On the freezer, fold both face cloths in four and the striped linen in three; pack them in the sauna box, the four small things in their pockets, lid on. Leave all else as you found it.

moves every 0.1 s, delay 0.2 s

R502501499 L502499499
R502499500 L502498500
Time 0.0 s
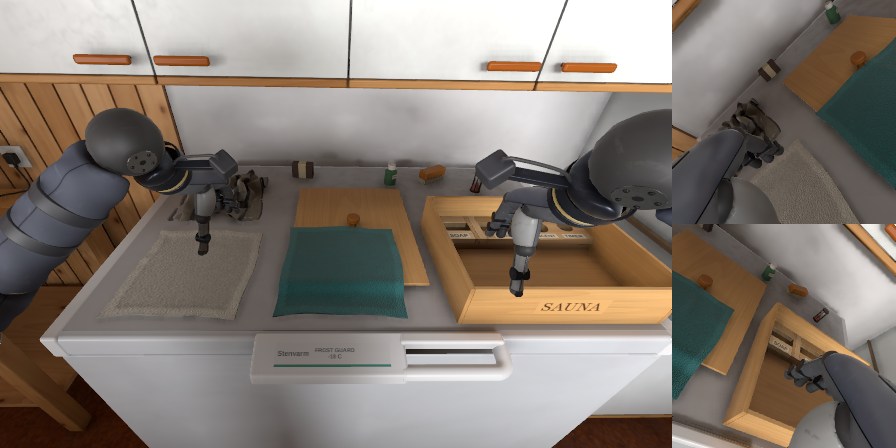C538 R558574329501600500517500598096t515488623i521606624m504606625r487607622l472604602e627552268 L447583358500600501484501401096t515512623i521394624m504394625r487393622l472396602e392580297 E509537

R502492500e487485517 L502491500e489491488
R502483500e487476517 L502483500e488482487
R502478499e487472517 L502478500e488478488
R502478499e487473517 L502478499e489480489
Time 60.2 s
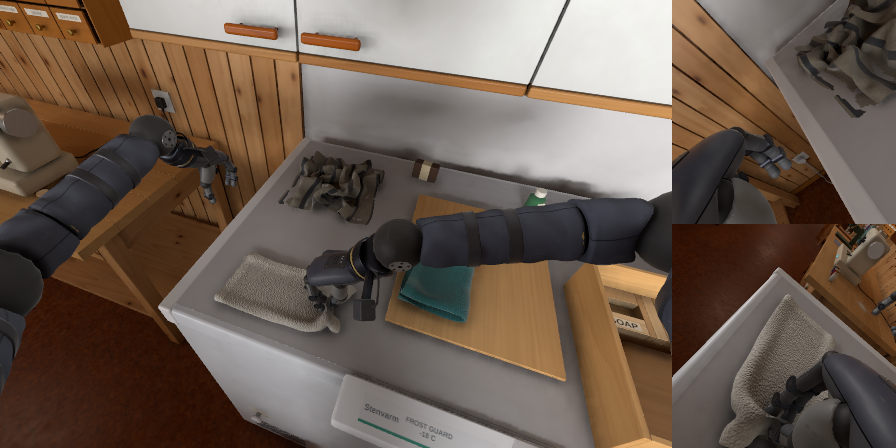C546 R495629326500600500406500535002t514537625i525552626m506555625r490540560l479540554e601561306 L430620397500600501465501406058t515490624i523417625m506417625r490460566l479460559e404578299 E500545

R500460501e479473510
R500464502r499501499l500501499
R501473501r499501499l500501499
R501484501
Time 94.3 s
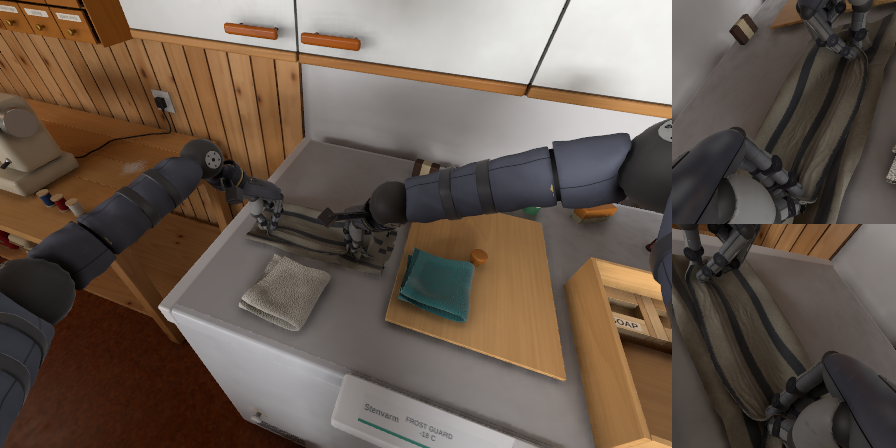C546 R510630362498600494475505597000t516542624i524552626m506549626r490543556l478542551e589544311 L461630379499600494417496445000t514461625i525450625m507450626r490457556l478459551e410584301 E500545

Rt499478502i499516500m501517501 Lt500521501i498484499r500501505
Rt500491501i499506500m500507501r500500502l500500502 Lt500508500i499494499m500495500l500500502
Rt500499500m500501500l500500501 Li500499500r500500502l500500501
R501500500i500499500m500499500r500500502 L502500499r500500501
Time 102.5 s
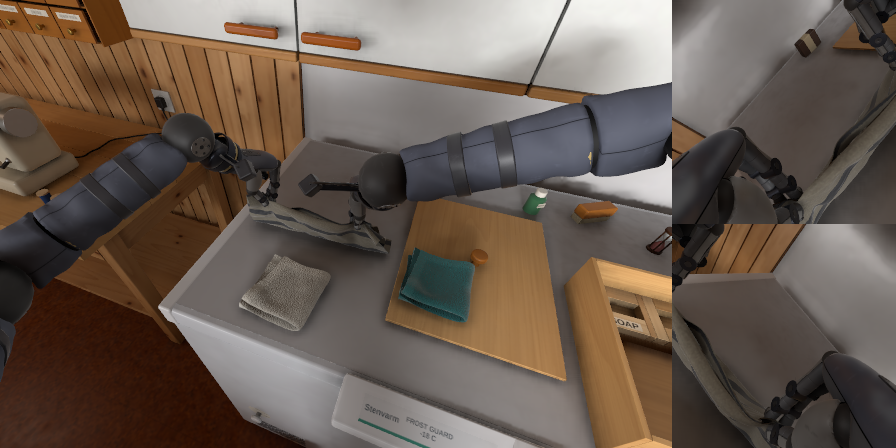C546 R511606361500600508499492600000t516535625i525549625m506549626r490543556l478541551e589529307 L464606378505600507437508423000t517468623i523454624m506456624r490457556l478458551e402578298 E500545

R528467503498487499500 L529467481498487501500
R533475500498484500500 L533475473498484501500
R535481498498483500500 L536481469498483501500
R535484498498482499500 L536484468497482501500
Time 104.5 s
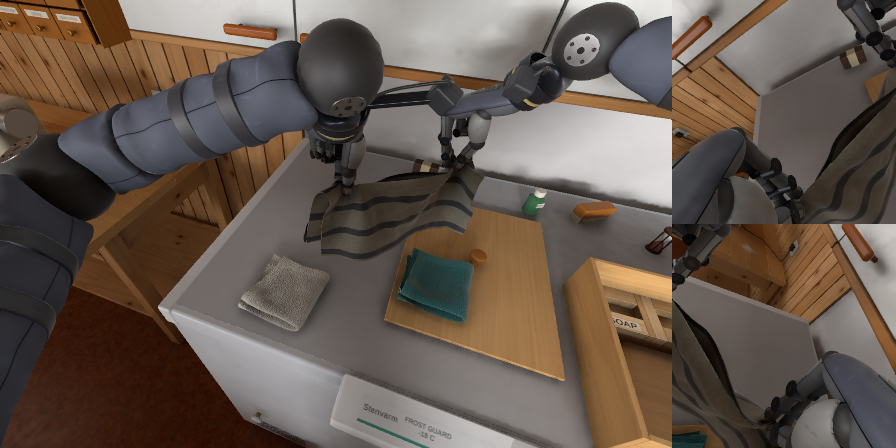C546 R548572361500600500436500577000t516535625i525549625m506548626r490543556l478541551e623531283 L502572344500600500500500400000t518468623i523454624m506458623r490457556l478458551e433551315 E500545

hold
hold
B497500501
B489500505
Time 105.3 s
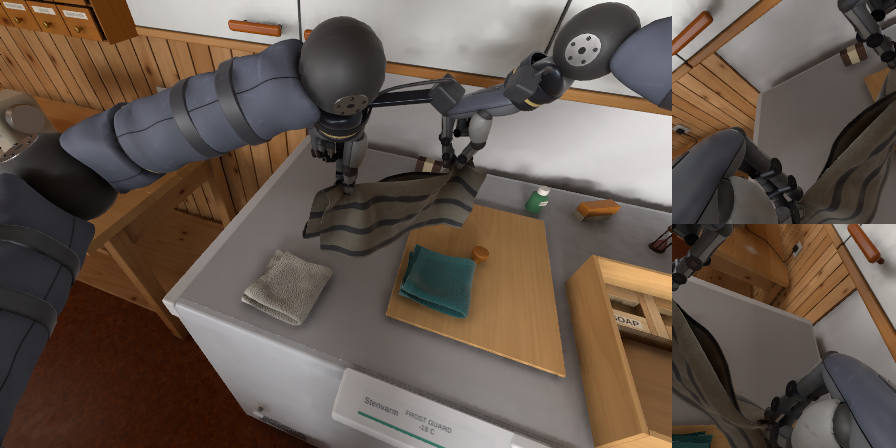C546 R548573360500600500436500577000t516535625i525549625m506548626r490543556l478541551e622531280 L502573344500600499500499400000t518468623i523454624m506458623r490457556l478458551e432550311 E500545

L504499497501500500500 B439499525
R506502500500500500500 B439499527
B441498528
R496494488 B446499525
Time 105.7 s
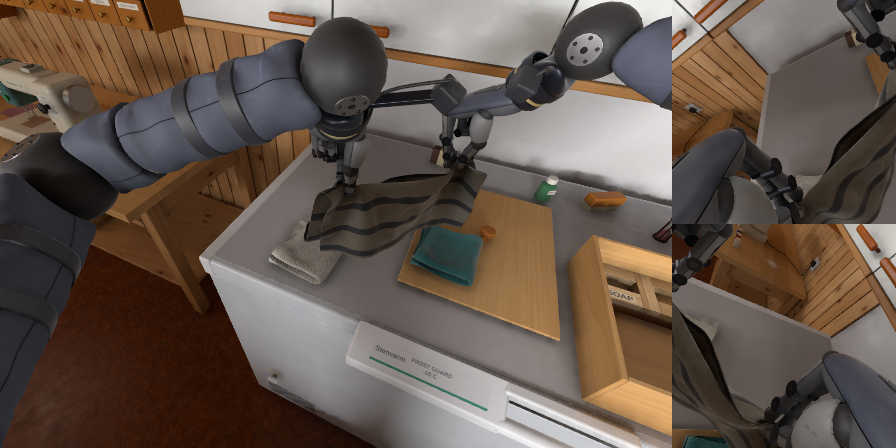C546 R549572360501600500436500577000t516535625i525549625m506548626r490543556l478541551e625531278 L503572344500600500500500400000t518468623i523454624m506458623r490457556l478458551e434551310 E500545

B455499519
B466500514
L504503505 B478500509
hold
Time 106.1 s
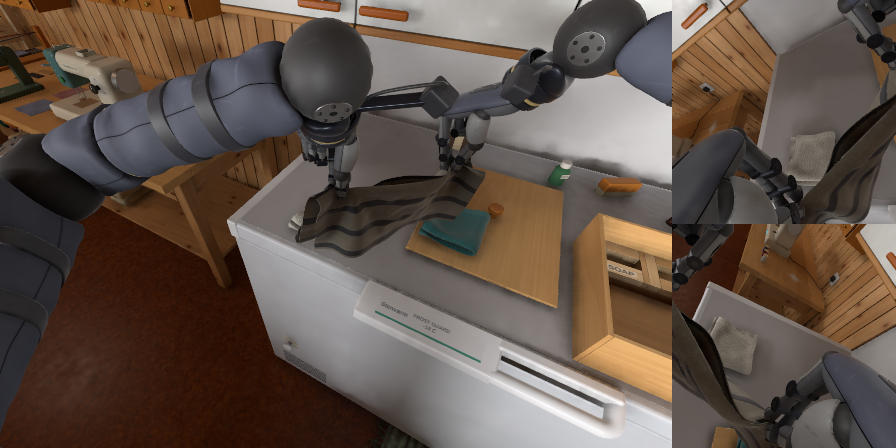C546 R545571356501600500435500576000t516535625i525549625m506548626r490543556l478541551e621529278 L499572340500600501500501400000t518468623i523454624m506458623r490457556l478458551e427550311 E500545

B500500496
B502500487
B501500478
R497494489 L497496490 B500500469
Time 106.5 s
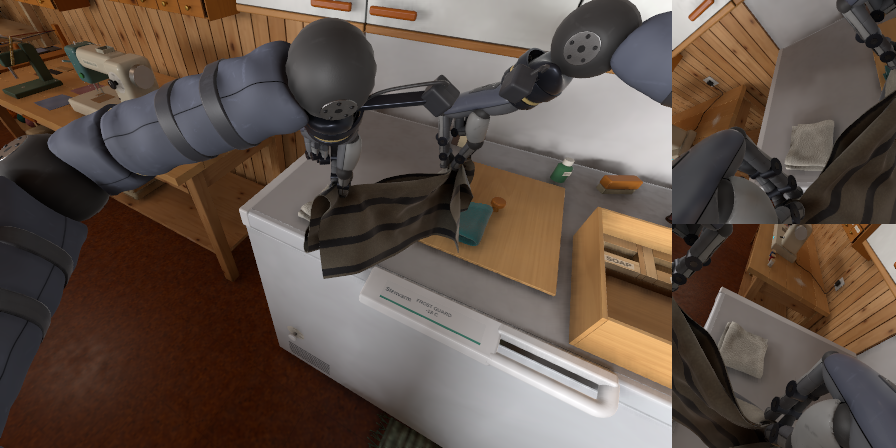C546 R545573358500600499436501577000t516535625i525549625m506548626r490543556l478541551e619529277 L500573341500600500500500400000t518468623i523454624m506458623r490457556l478458551e427550310 E500545

R503497492 B499500461
R508502499 L508501499 B499500452
B501500444
R505502499 B502500437
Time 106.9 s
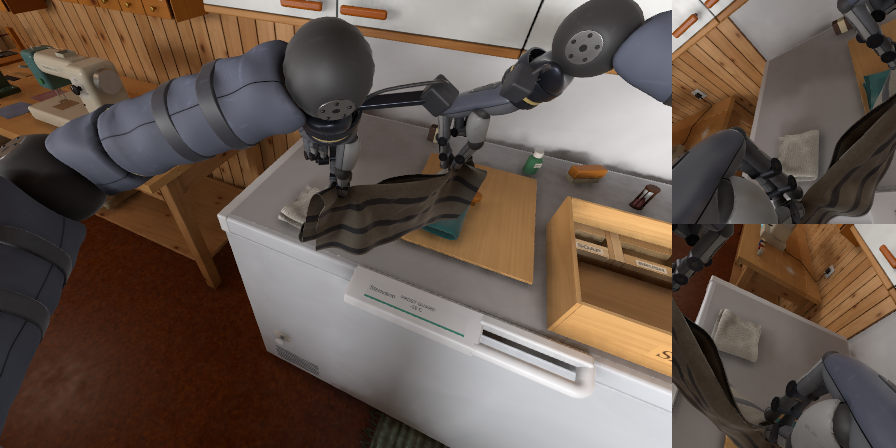C546 R546571357501600500436501576000t516535625i525549625m506548626r490543556l478541551e622530278 L500572341501600500500500400000t518468623i523454624m506458623r490457556l478458551e430550312 E500545

R502498494 L501498495 B501500434
B499500429
B499500426
B499499422
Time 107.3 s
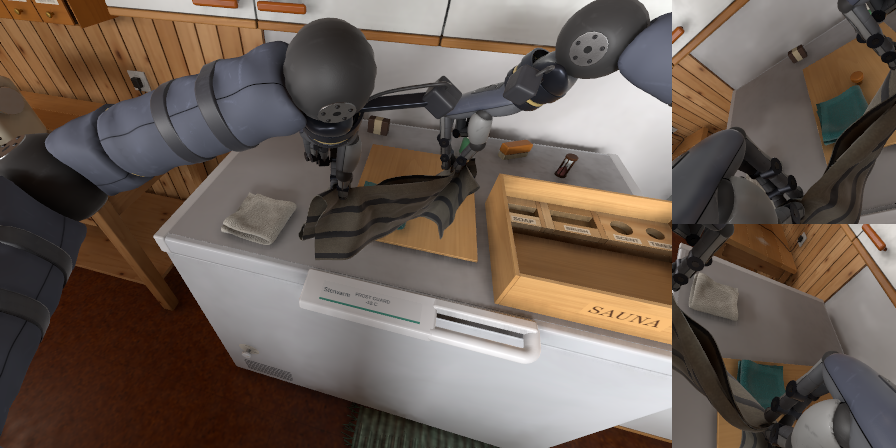C547 R545573355501600499436501576000t516535625i525549625m506548626r490543556l478541551e621529273 L500573339500600500500500400000t518468623i523454624m506458623r490457556l478458551e428550307 E500545

B500499420
L503502505 B500499420
R502505509499501500500 B500499420
B500499421
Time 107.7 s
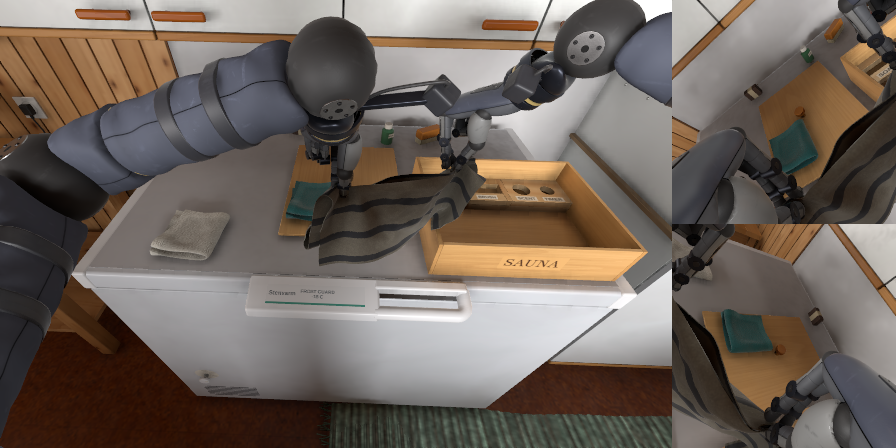C546 R546571357501600500435500576000t516535625i525549625m506548626r490543556l478541551e623530277 L500572342500600501500501400000t518468623i523454624m506459622r490457556l478458551e432550316 E500545

B499499424
R500500499 L501500499500501500500m498513490 B500499425
L495500497 B500499430
B500499437
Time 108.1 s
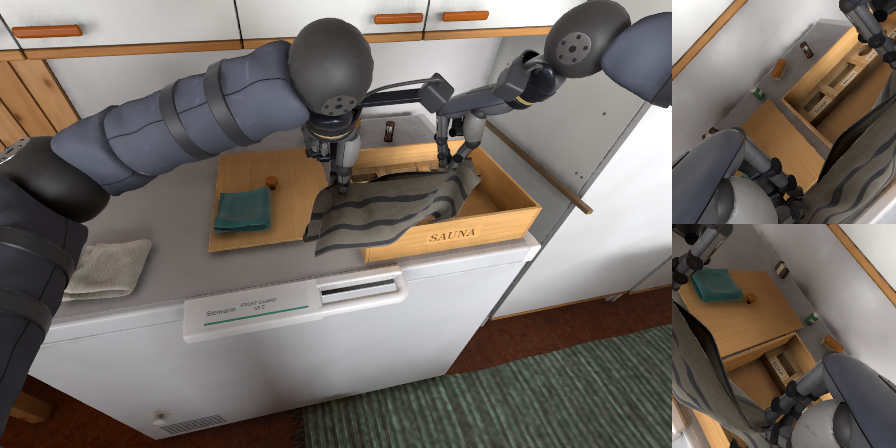C546 R545573361500600499436501577000t516535625i525549625m506548626r490543556l478541551e616530283 L499573345499600500500500400000t519467623i524454624m505460622r490457556l478458551e424551314 E500545

B500499445
R486498498 B500499453
L493501499 B499499461
R503501501 B499499468
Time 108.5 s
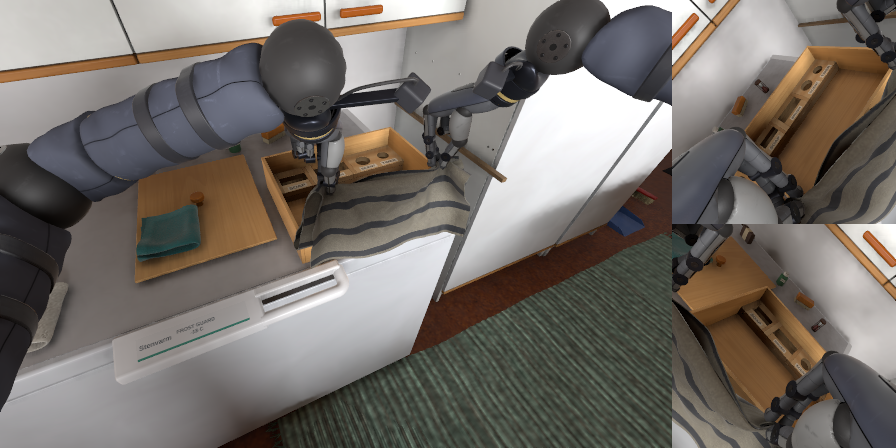C546 R539573361499600499436500577000t515535625i525548625m506548626r490543556l478541551e607528284 L493573345499600500499500400000t519467623i524453624m505461621r490457556l478458551e414553315 E500545

R511503501500500501500 B500499475
R513504502 L513501502500500501500 B500499484
R508505505
B506499503
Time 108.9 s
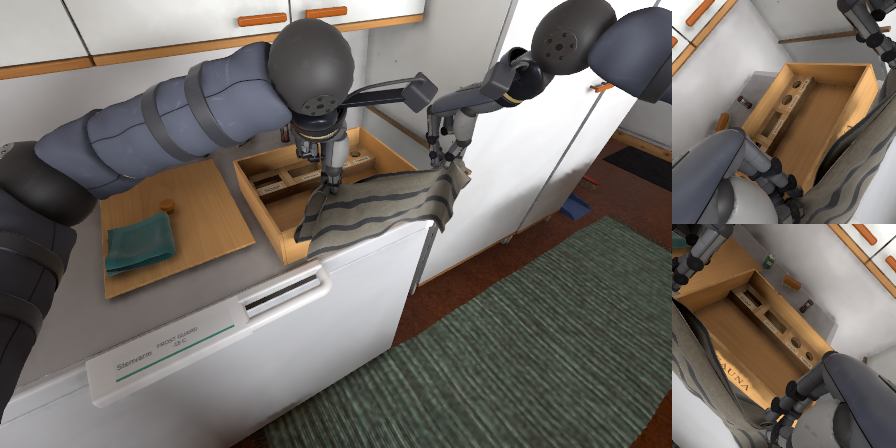C545 R542572361501600500436501577000t515535625i525548625m506548626r490543556l478541551e616529287 L497572345501600500499500400000t519467623i524453625m505461621r490457556l478458551e424552316 E500545

Ri491478488 B518499509
B531500518
B542501528
R500504507t507547473 L500504506 B550501532
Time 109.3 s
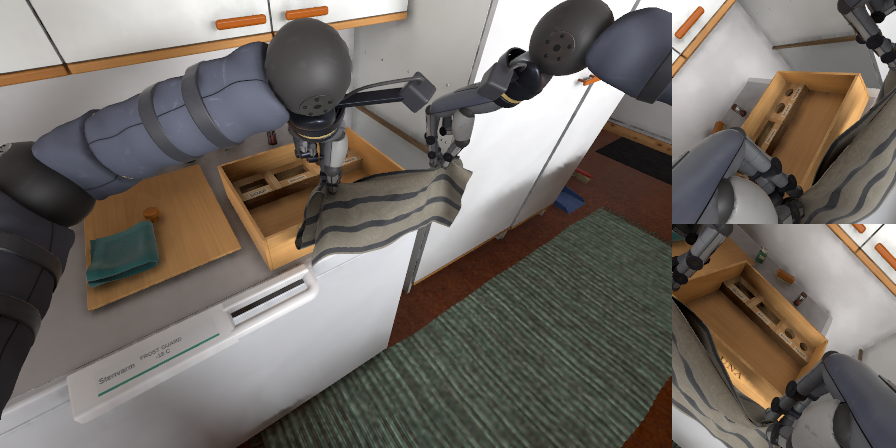C546 R540573361500600500436500577000t515535625i525548625m506548626r490543556l478541551e610529287 L495572345500600500500500400000t519467623i524453625m505461621r490457556l478458551e417552315 E500545

L506505508 B557502532
R509506506499500501500 B560502534
B561503533
R501501500 L500501500 B558503531
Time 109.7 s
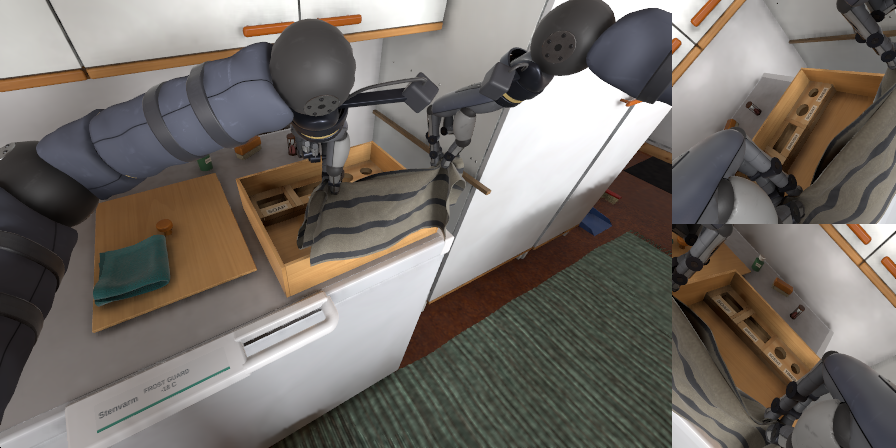C545 R542572362501600500436501577000t515535625i525549625m506548626r490543556l478541551e615530292 L496572346501600500500500400000t519467623i524453625m505461621r490457556l478458551e422552319 E500545

B552503527
B544502522
B535502517
R497494487 L497495488 B523502510
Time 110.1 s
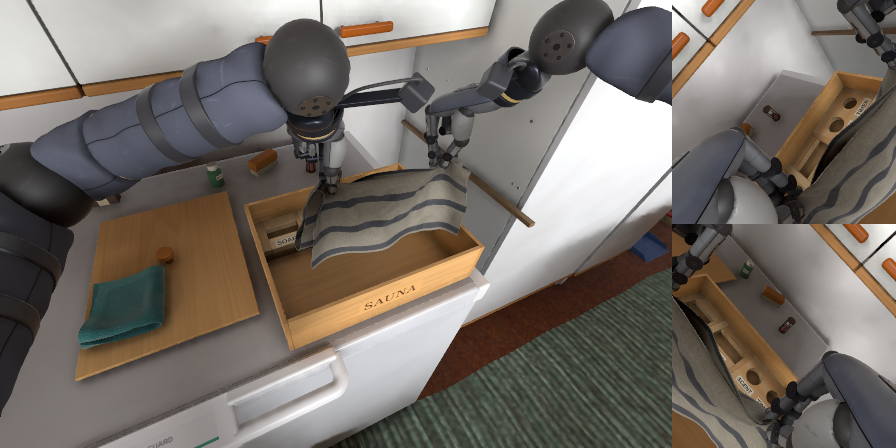C546 R540574360500600499436501577000t515535625i525549625m506548626r490543556l478541551e608529281 L494573343499600499500499400000t519467623i524453625m505461621r490457556l478458551e415552309 E500545

B511502502
hold
hold
hold
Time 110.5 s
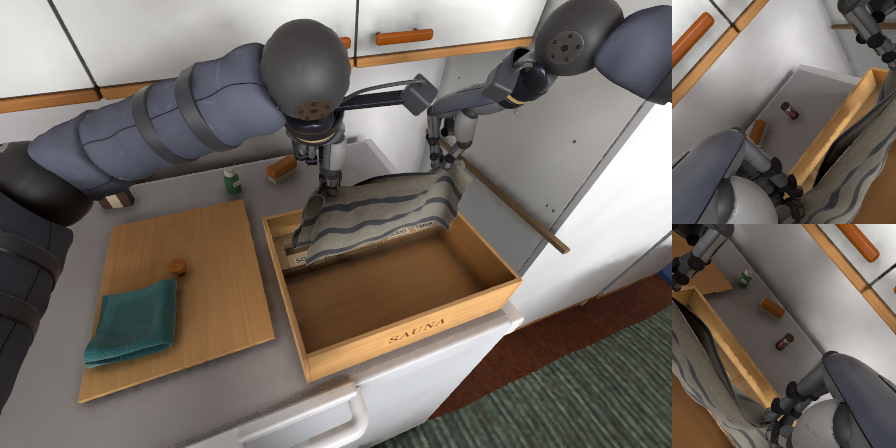C547 R541573357501600499436502576000t515535625i525549625m506548626r490543556l478541551e616528279 L495573341501600499499499400000t519467623i524453625m505461621r490457556l478458551e421552309 E500545

hold
hold
hold
hold
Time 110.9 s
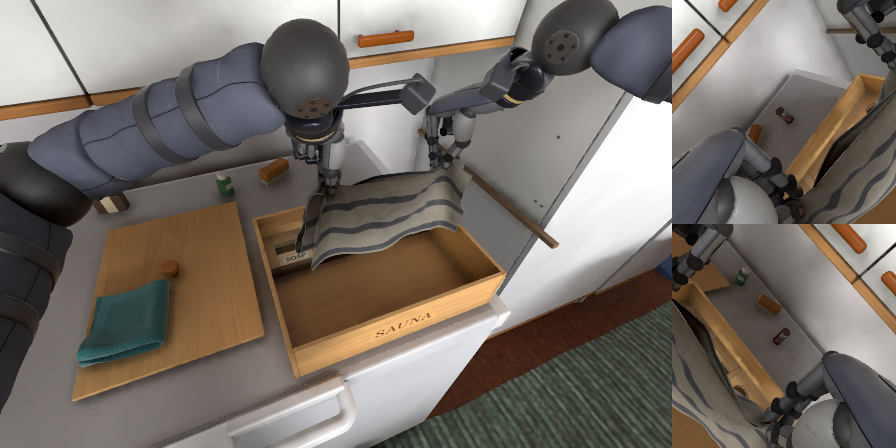C546 R539573359500600500436500577000t515535625i525549625m506548626r490543556l478541551e608529284 L494572343499600500499500400000t519467623i524453625m505461621r490457556l478458551e414552313 E500545

hold
hold
R506500494 L506499495 B500500500
hold
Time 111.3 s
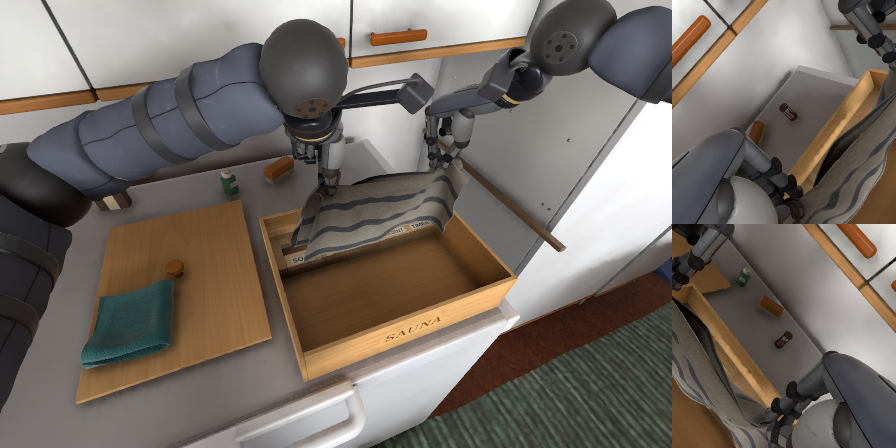C546 R540573359501600499436501576000t515535625i525549625m506548626r490543556l478541551e614529281 L495573343501600499500499400000t519467623i524453625m505461621r490457556l478458551e420552310 E500545

hold
hold
hold
hold
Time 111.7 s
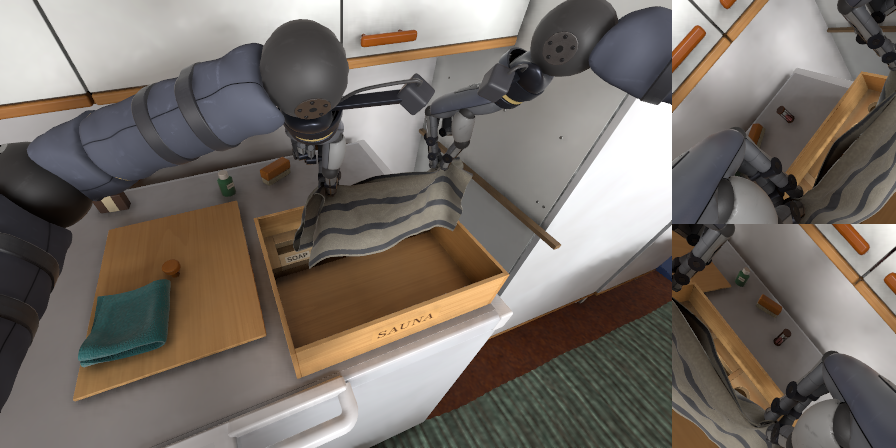C546 R539573359500600500436500577000t515535625i525549625m506548626r490543556l478541551e609529284 L493572343499600500499500400000t519467623i524453625m505461621r490457556l478458551e414553312 E500545

hold
hold
hold
hold
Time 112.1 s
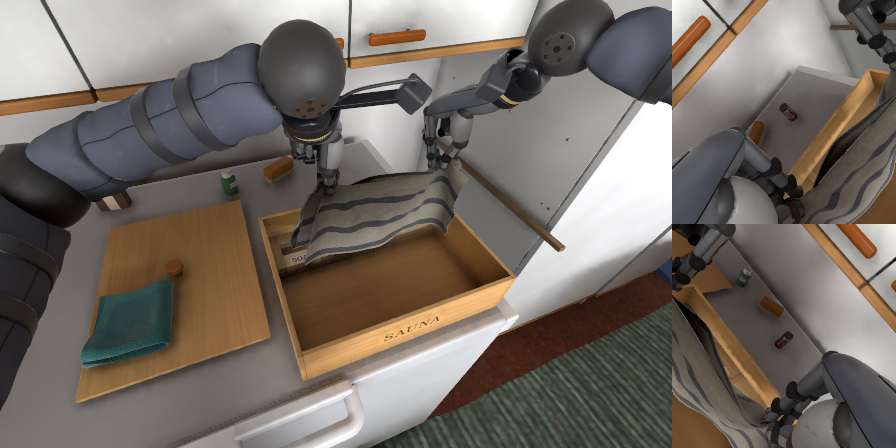C546 R540573359501600499436501577000t515535625i525549625m506548626r490543556l478541551e613529281 L494573343501600499500499400000t519467623i524453625m505461621r490457556l478458551e419552310 E500545

hold
hold
hold
hold
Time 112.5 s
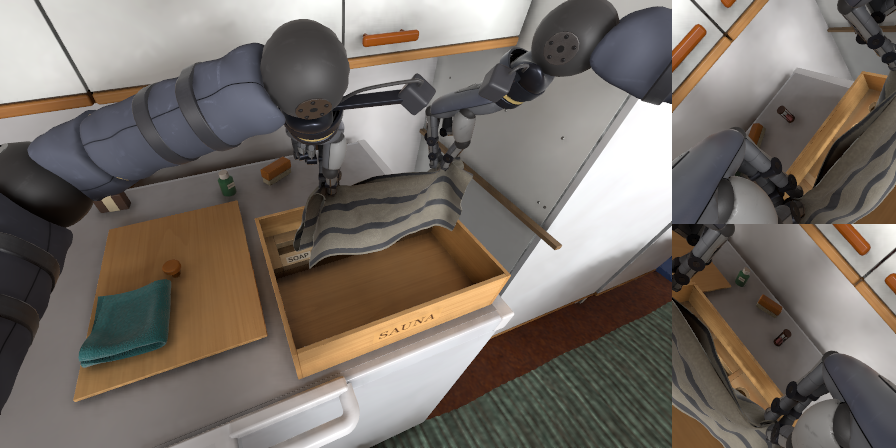C546 R539573359500600500436500577000t515535625i525549625m506548626r490543556l478541551e610529283 L494572343499600500499500400000t519467623i524453625m505461621r490457556l478458551e415552312 E500545

hold
hold
R504499496
hold
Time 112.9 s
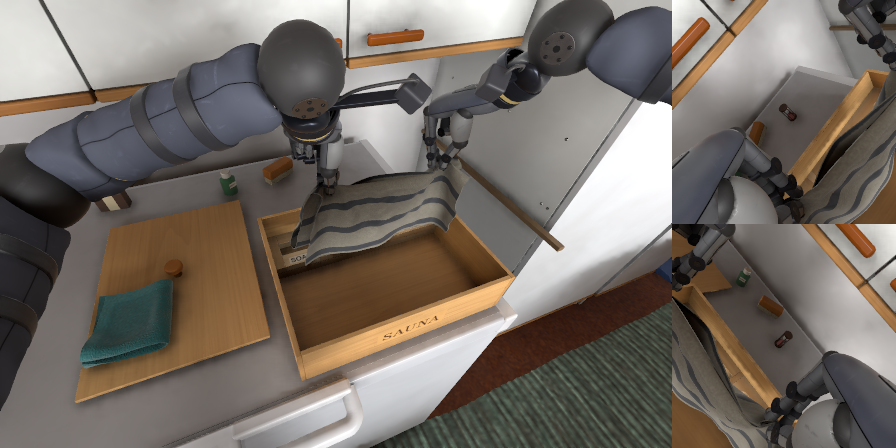C546 R540573359501600499436501577000t515535625i525549625m506548626r490543556l478541551e613529282 L494573343500600499500499400000t519467623i524453625m505461621r490457556l478458551e418552310 E500545

hold
hold
hold
hold
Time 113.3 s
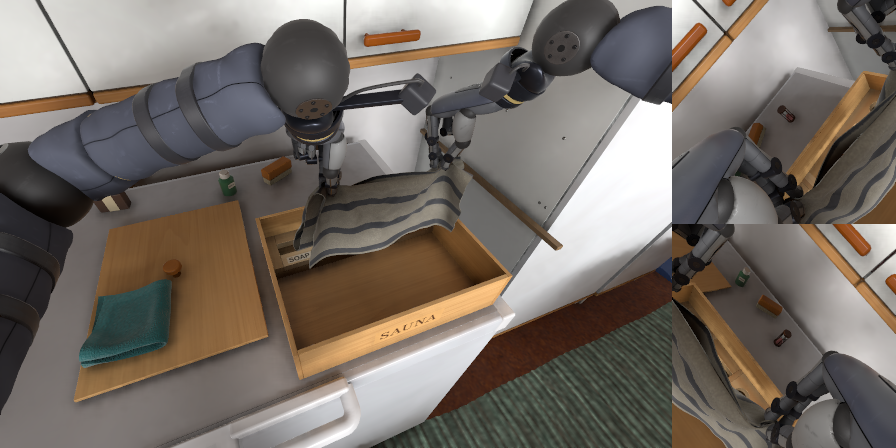C546 R540573359500600500436500577000t515535625i525549625m506548626r490543556l478541551e610529283 L494572343500600500499500400000t519467623i524453625m505461621r490457556l478458551e416552312 E500545

hold
hold
hold
hold
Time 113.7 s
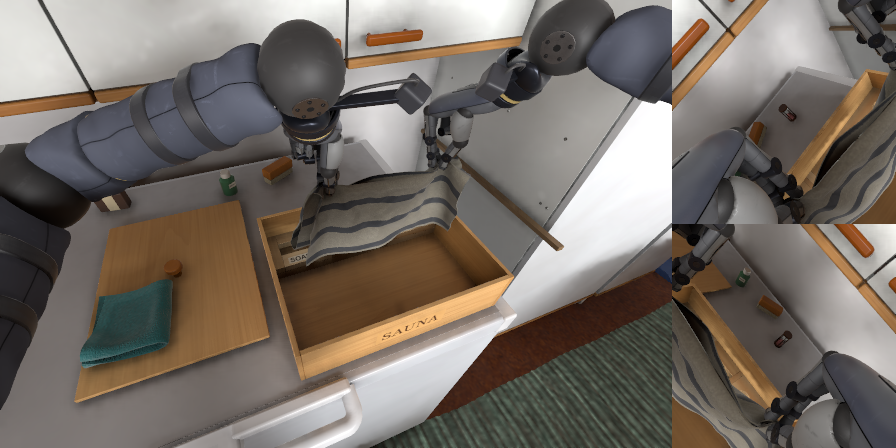C546 R539573359501600499436501577000t515535625i525549625m506548626r490543556l478541551e612529283 L494573343500600500500500400000t519467623i524453625m505461621r490457556l478458551e417552311 E500545

hold
hold
hold
hold
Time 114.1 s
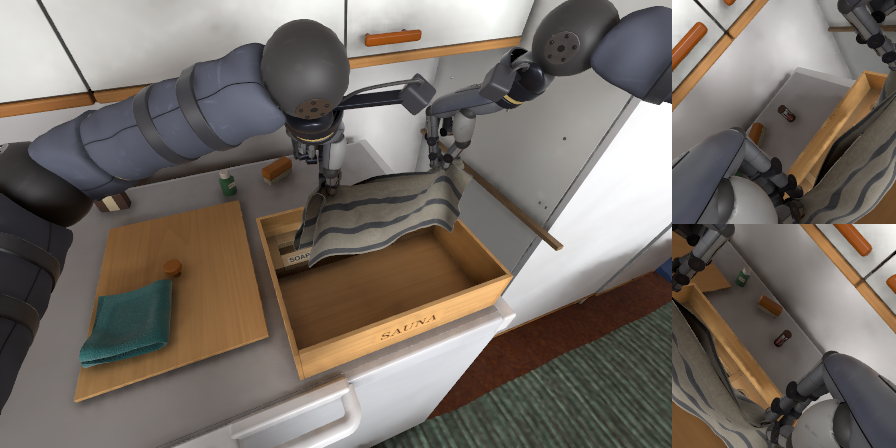C546 R540573359500600500436500577000t515535625i525549625m506548626r490543556l478541551e611529283 L494573343500600500499500400000t519467623i524453625m505461621r490457556l478458551e417552311 E500545

hold
hold
hold
hold
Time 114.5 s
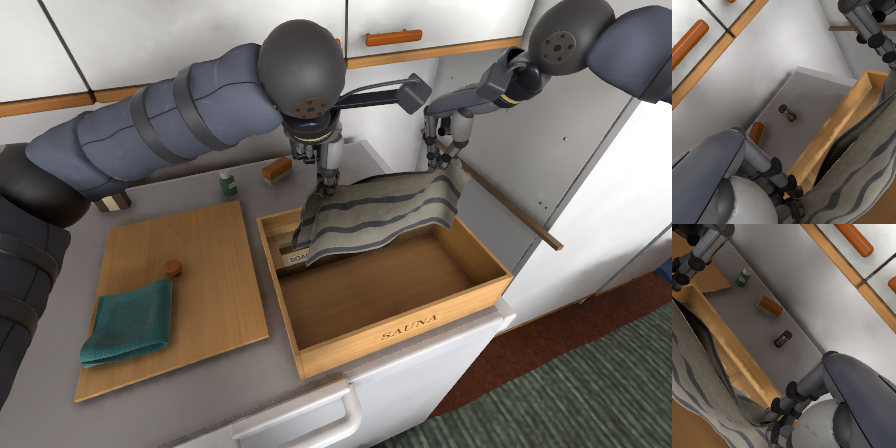C546 R539573359501600500436501577000t515535625i525549625m506548626r490543556l478541551e611528283 L494573343500600500500500400000t519467623i524453625m505461621r490457556l478458551e417552311 E500545

hold
hold
hold
hold
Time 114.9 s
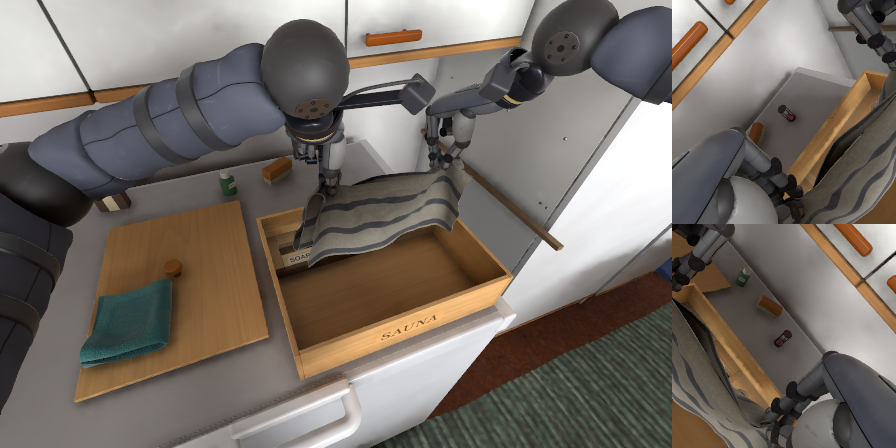C546 R540573359500600500436500577000t515535625i525549625m506548626r490543556l478541551e611529282 L494573343500600500500500400000t519467623i524453625m505461621r490457556l478458551e417552311 E500545

hold
hold
hold
hold
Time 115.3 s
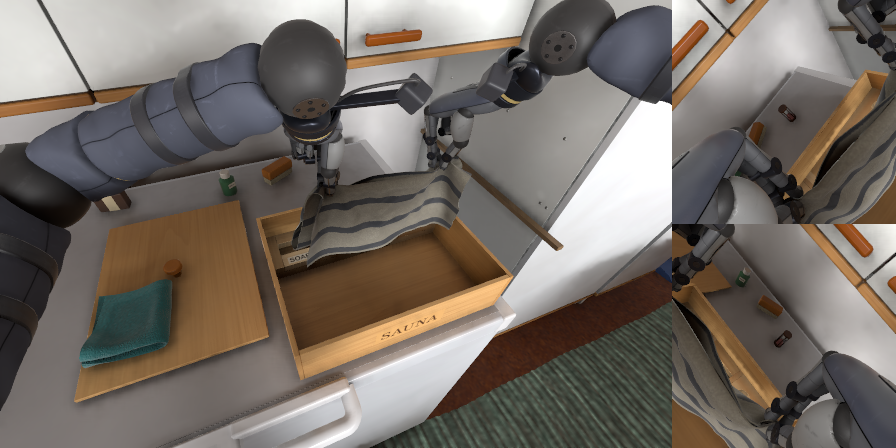C546 R539573359500600500436501577000t515535625i525549625m506548626r490543556l478541551e611528283 L494573343500600500500500400000t519467623i524453625m505461621r490457556l478458551e417552311 E500545

hold
hold
hold
hold
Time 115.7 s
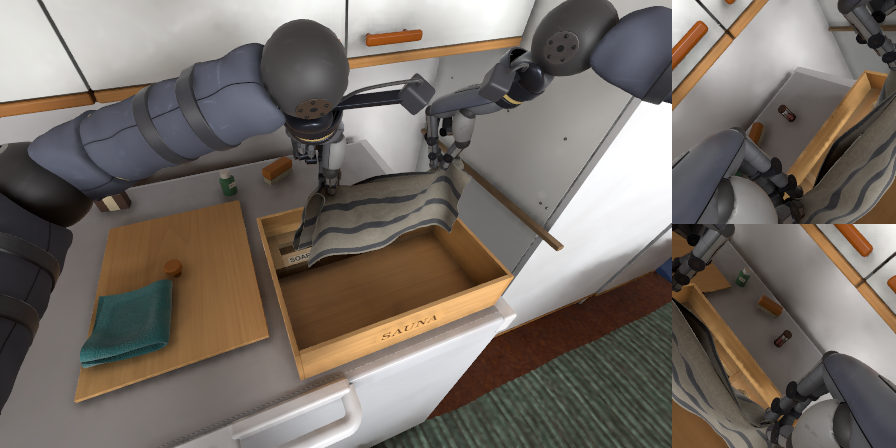C546 R540573359500600500436501577000t515535625i525549625m506548626r490543556l478541551e611529282 L494573343500600500500500400000t519467623i524453625m505461621r490457556l478458551e417552311 E500545

hold
hold
hold
hold
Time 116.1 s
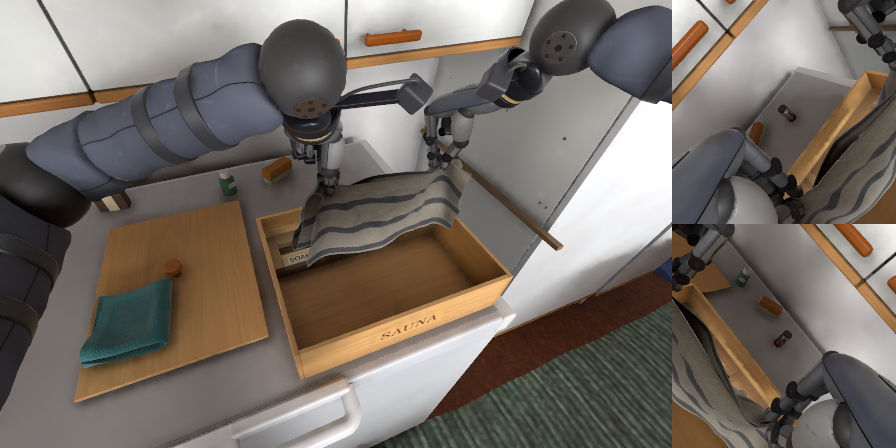C546 R540573359500600500436501577000t515535625i525549625m506548626r490543556l478541551e611529283 L494573343500600500500500400000t519467623i524453625m505461621r490457556l478458551e417552311 E500545

hold
hold
hold
hold
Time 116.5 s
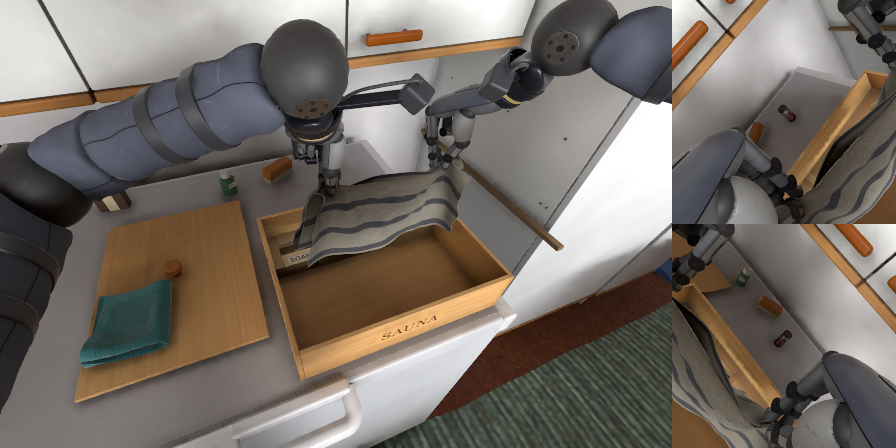C546 R540573359500600500436501577000t515535625i525549625m506548626r490543556l478541551e612529282 L494573343500600500500500400000t519467623i524453625m505461621r490457556l478458551e417552311 E500545

hold
hold
R495508504 L496509504e497498499
R492515511 L493518510e491496497
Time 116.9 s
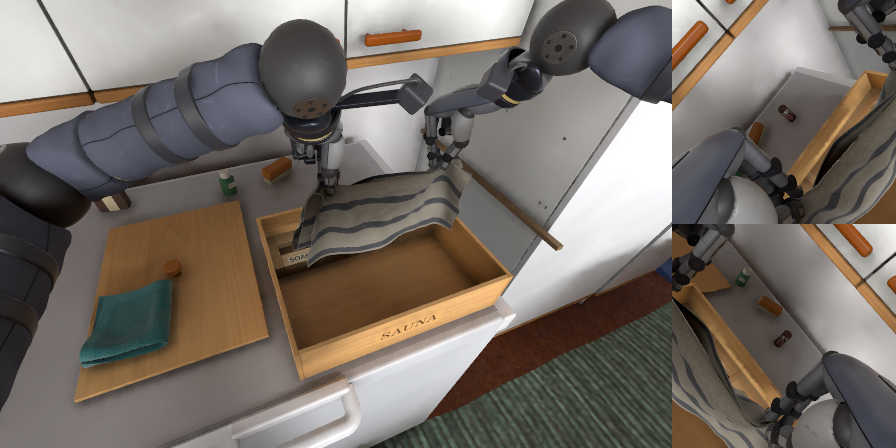C546 R540573359500600500436501577000t515535625i525549625m506548626r490543556l478541551e611529283 L494573343500600500500500400000t519467623i524453625m505461621r490457556l478458551e417552311 E500545

R488522517 L489527517e487504496
R484527521 L486533522500499499500
R484532519500499500500 L486537520
R488533513 L489537513
